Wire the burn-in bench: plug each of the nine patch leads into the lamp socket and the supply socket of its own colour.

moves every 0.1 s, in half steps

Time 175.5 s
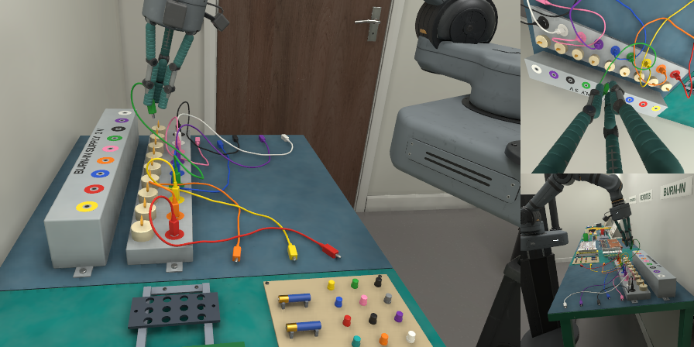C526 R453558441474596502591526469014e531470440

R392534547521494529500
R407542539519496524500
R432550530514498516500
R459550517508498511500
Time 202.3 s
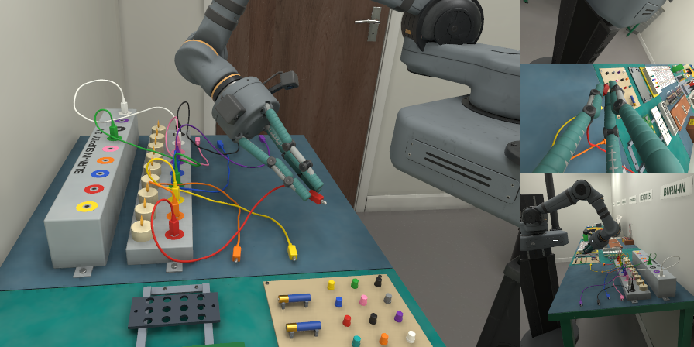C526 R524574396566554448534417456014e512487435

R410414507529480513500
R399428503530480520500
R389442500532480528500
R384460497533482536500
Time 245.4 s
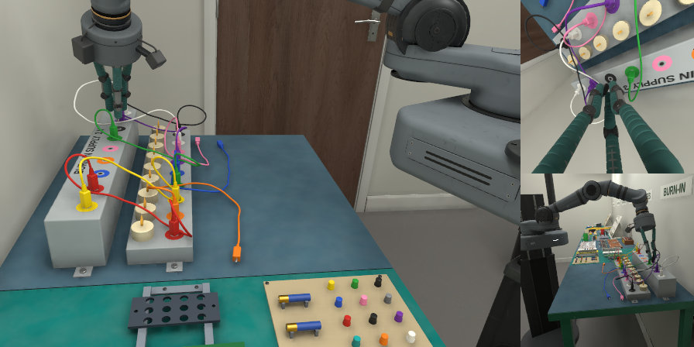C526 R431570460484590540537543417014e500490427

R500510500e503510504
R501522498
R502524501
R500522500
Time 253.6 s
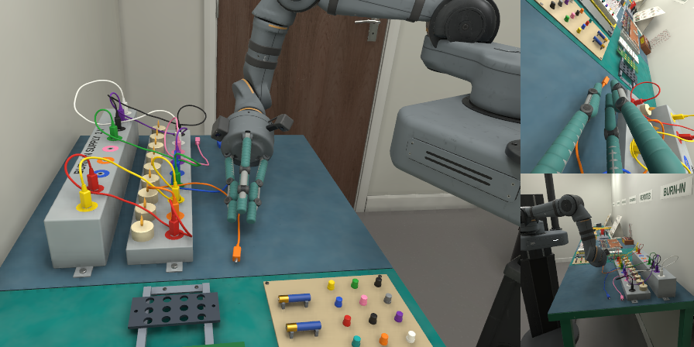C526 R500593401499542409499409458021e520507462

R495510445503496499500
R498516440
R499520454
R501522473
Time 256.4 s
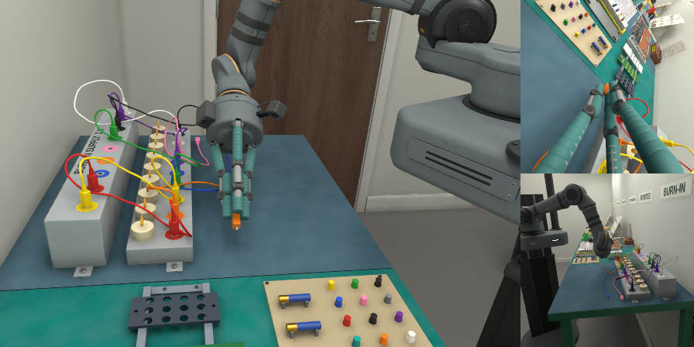C526 R497583392511555417516417447014e518495450

R472394532528454524500
R463402535528450528500
R454414537525450534500
R445428539523450534500
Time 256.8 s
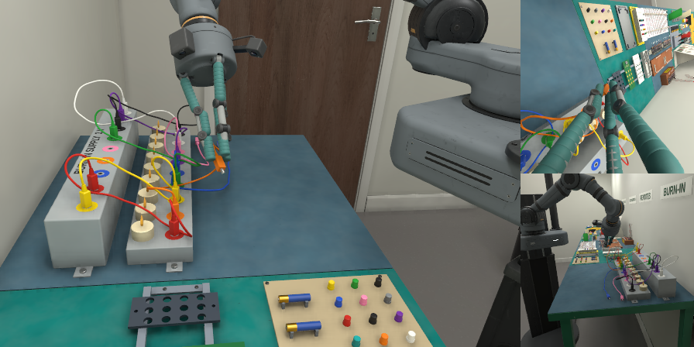C526 R488563400523574436552436444014e521477443

R436444541521450538500
R429458540521452541500
R429474537521454542500
R427484536520454544500
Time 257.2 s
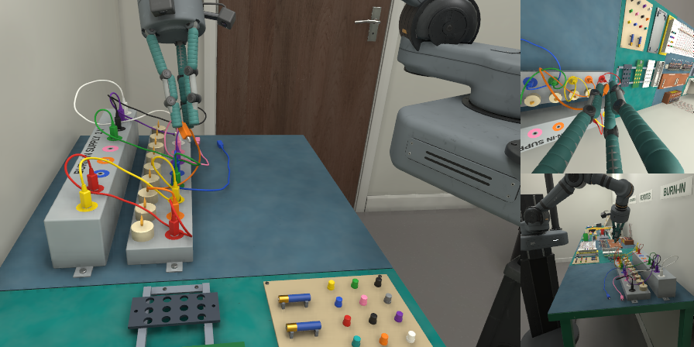C526 R474555408518588456585464461014e518475438

R425494535520456547500
R426502533521460550500
R430506531521462550500
R430508533522462548500
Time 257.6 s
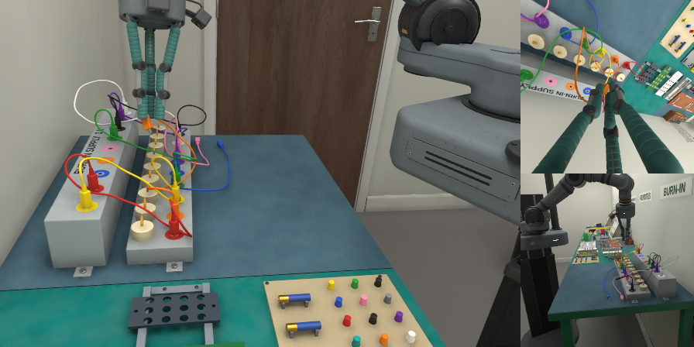C526 R458556415497596473599500487014e518474435

R428514534524464549500
R429522532524468549500
R434534531525472547500
R442546528522474543500
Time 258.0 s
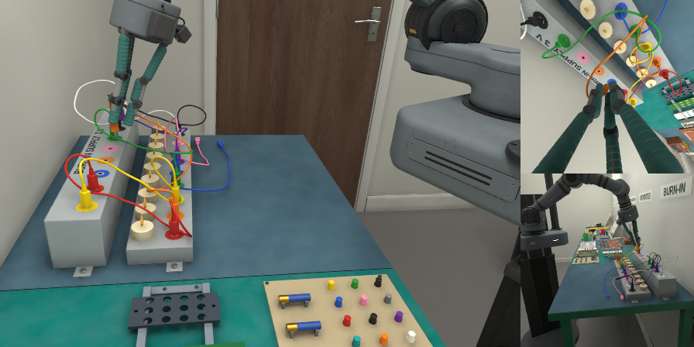C526 R444562421469594486594532513014e522474435

R458552521517482532500
R477552513510490519500
R490534506e501522503
Re501514503
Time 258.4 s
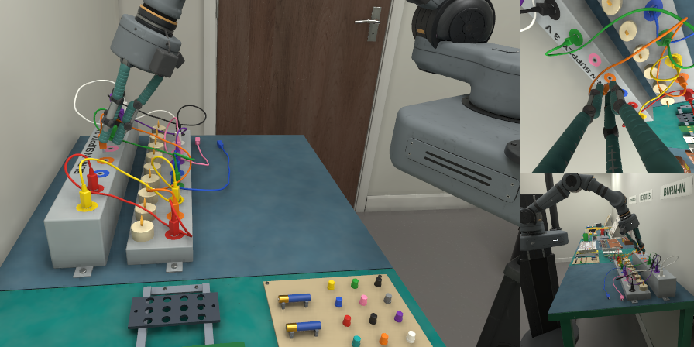C526 R439570423459591489588542522014e523479435

hold
hold
hold
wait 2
R502510501504500502500
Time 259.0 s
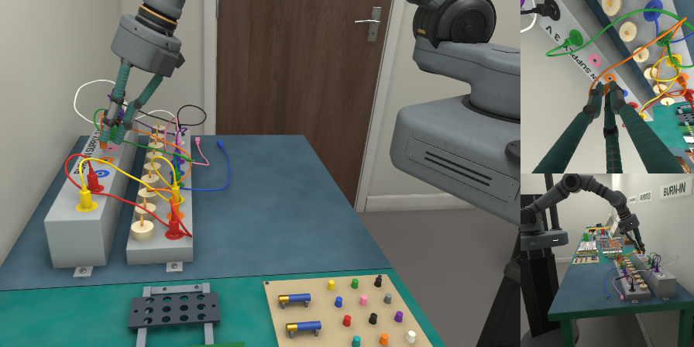C526 R439570424459591490588542522014e523480435

R502520501
R502524501
R499520502
R499522502
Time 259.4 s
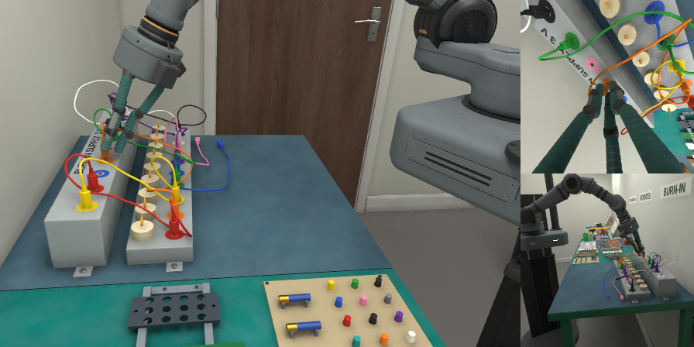C526 R439575424458590491588543523014e523481435

R500524500
R500528500501500498500
R500532500
R500532500
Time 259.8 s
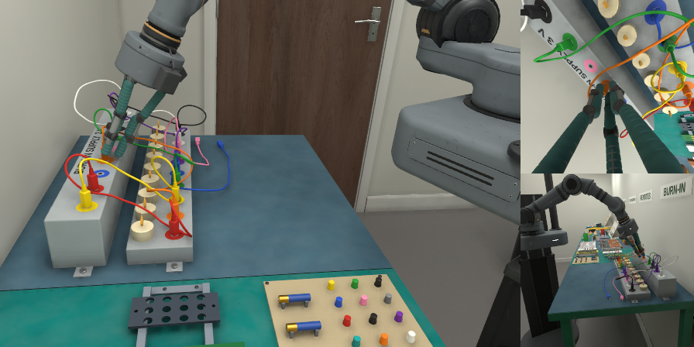C526 R439577424457590491587544523014e523483435

hold
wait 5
R500522500
R500510500
R500500500
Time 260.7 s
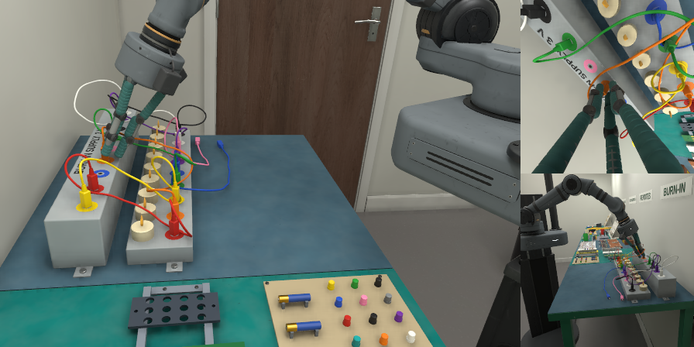C526 R439577424457590491587544523014e523483435

R500498500
hold
hold
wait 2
R502496501
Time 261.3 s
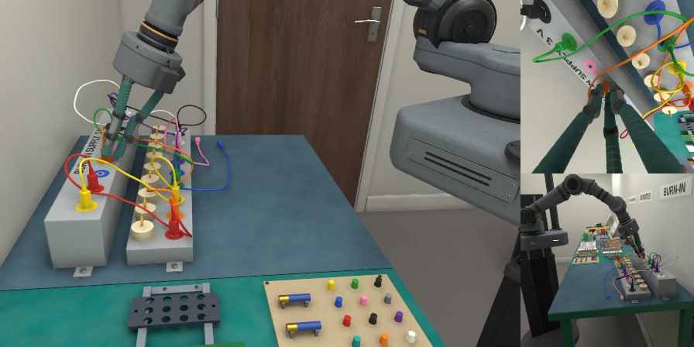C526 R439576424459591491588542523014e522482435

hold
hold
hold
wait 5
R502496501500500500510
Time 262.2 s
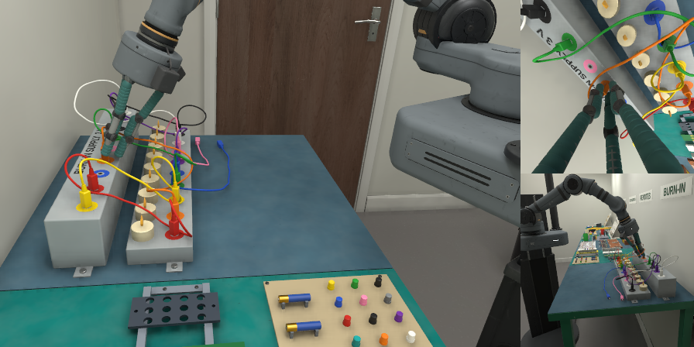C526 R439576424459591491588542523015e522482435

R502496501500500500507
hold
hold
R509482500
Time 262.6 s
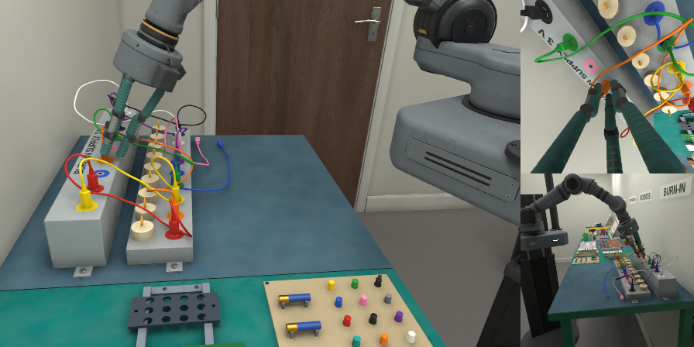C526 R440576424459591491588542523021e522482435

R527446505
R544416512508494502500
R556404518522484500500
R563418535537474499500
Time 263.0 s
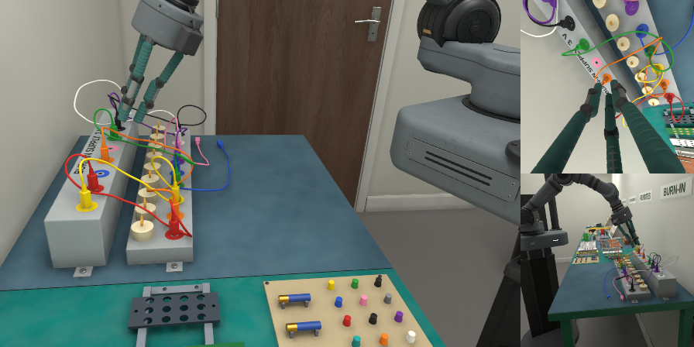C526 R449558427458591497585540534021e533470435

R568450561549468497500
R568480577556464493500
R564496579557462491500
R559504576557462487500
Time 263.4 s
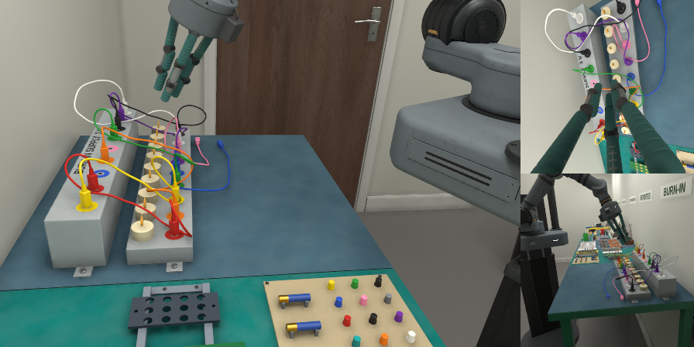C526 R463553442459589522572517567021e544462435

R555508572556464484500
R551510570557466482500
R551514570556466480500
R549520566556466475500e505518487
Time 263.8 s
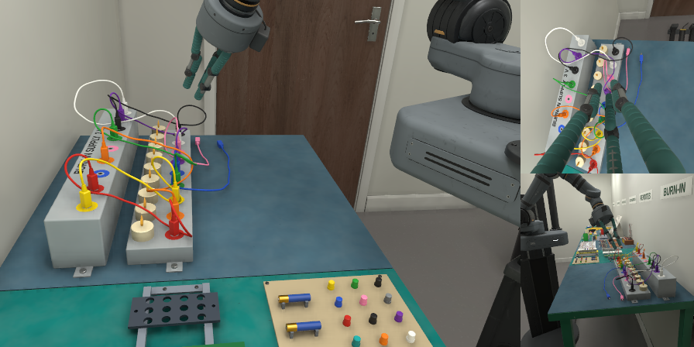C526 R474555457461580546552478583021e549461434

R547530565555468473500
R543538564555470473500
R538548561554472470500
R533562558553474467500
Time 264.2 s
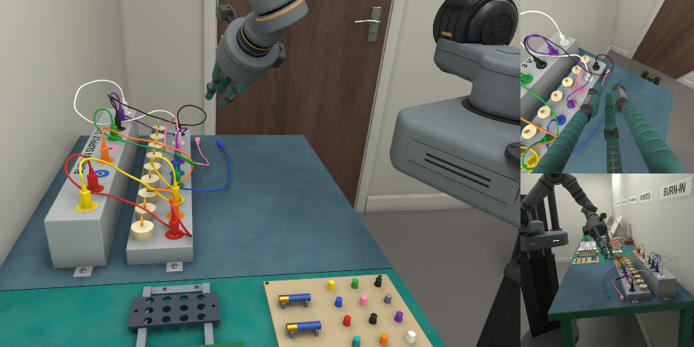C526 R483564470464565567524437574021e546468431

R527576552553476464500
R520588544550480465500
R512598538547482466500
R506594528538486470500
